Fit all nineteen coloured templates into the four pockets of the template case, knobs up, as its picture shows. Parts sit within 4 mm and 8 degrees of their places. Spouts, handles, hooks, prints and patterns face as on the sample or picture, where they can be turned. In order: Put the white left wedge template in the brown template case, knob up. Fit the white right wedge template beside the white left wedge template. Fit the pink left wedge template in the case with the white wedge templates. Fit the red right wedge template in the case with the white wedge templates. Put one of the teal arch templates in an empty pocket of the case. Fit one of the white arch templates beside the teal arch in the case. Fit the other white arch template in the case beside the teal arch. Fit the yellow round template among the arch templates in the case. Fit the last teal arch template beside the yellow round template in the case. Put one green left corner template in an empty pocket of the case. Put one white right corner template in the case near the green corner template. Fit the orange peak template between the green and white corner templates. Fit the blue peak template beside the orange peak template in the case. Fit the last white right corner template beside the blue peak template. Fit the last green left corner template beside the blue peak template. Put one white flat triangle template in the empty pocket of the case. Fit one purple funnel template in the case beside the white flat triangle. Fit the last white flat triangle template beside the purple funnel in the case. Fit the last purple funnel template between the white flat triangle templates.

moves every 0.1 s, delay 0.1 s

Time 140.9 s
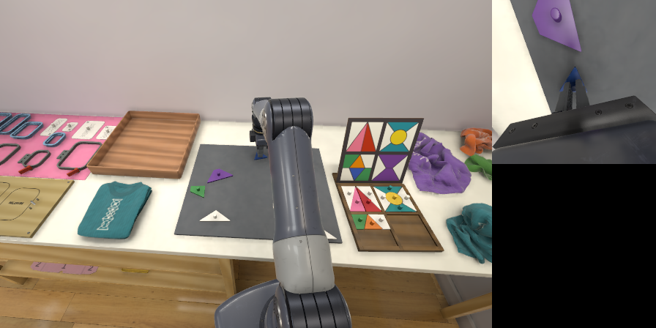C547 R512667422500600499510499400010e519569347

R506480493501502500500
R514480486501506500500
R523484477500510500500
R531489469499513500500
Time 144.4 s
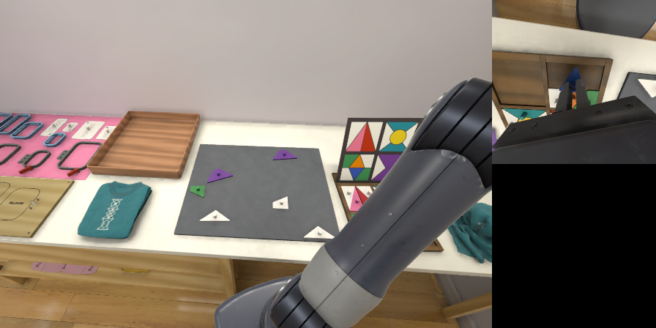C546 R601664332500600500406500466010e562538300

R500500499500499500500
R499501499500496500500
R499502499500496500500
R499502500500498500500
R500503500
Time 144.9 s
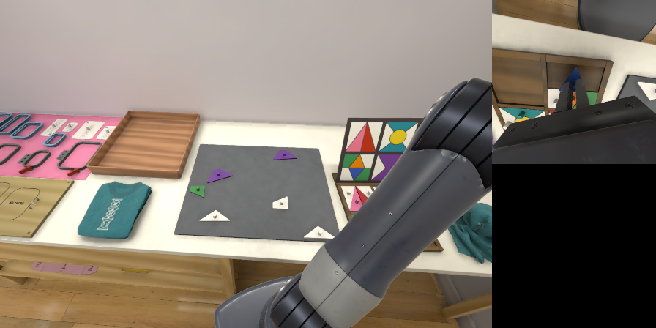C546 R601665332500600500408500462010e562539300

R500504500
R500503500
R499502501
R499502501
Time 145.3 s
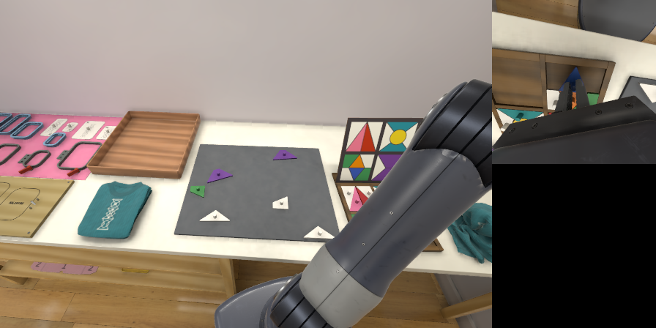C546 R601667332500600500408500461010e563539301

R499502501
hold
hold
hold
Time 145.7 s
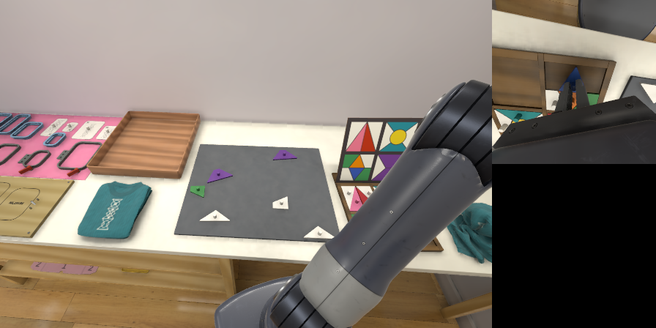C546 R601667333500600500408500461010e563540301

R500500500500500500515
hold
hold
hold
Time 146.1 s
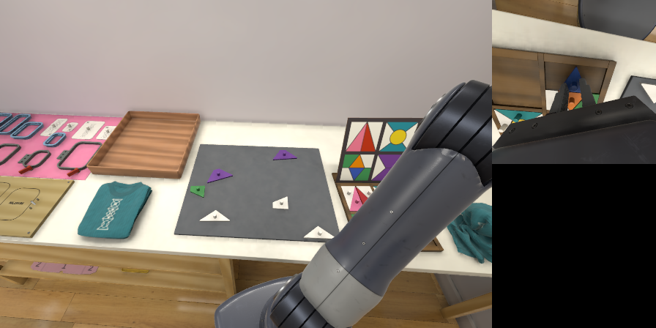C546 R601667333500600500408500461025e563540301

R500497499
R500493499
R497489501500499500500
R492485503500498500500
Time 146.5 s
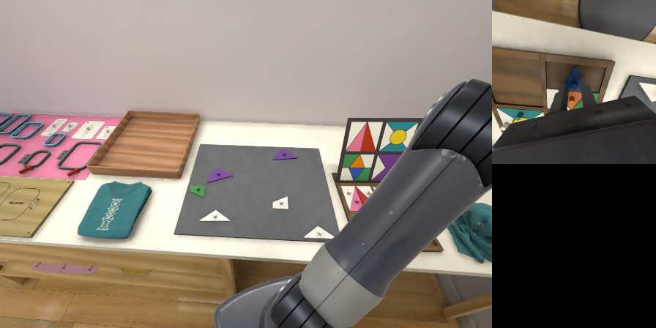C546 R601666333500600500408500461025e563539301

R483484506500495500500
R472487511500492500500
R462492515500489500500
R457497517500487500500
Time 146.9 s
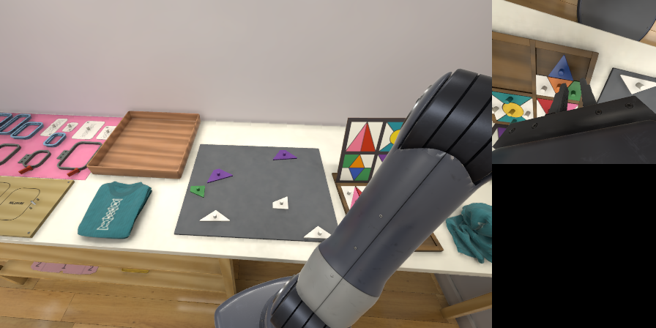C546 R592660337500600500412500453025e556535299

R453500519500486500500
R452501519500486500500
R453501518501485501500
R452501519501485501500
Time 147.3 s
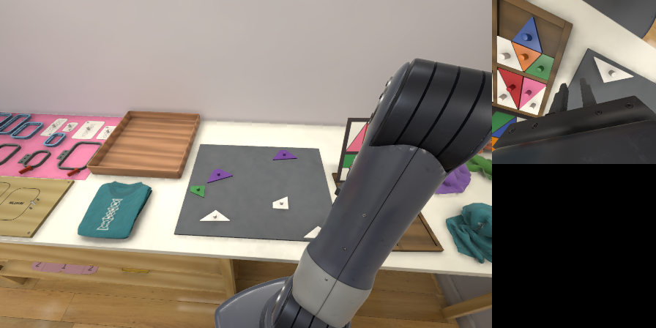C546 R571660344501600499424500435025e546533301

R452501519500486501500
R452502519500486501500
R452502519500485500500
R453502519500486500500
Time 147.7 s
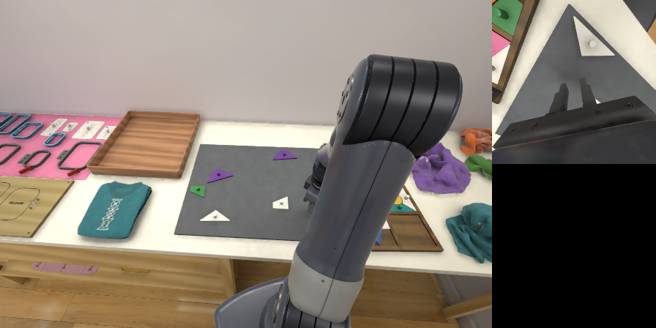C546 R550660353500600500440500420025e537533304

R457502517500487501500
R462501515500489501500
R472501512501491501500
R483501507501495501500
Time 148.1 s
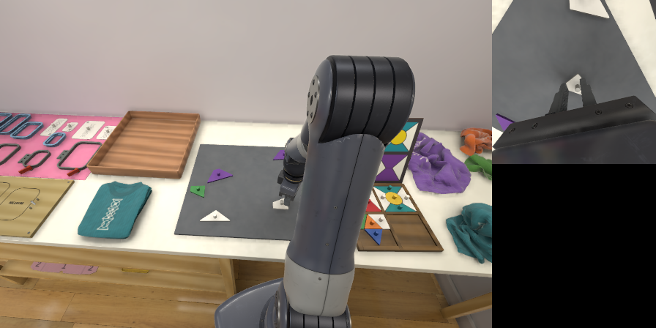C547 R531661360501600500458500409025e528534310

R491501503500498501500
hold
R500500500
hold
hold
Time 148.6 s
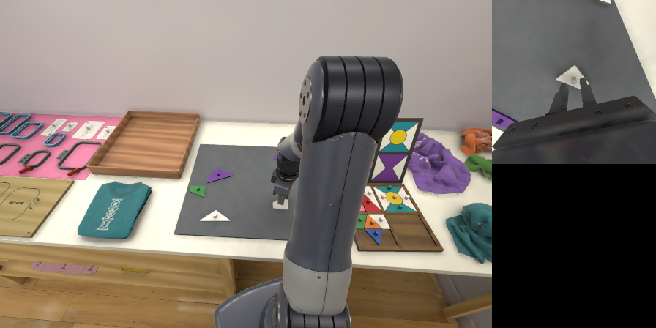C547 R529661361500600500459500409025e527535310

hold
R500503500
R501510500
R501514500
R501513499
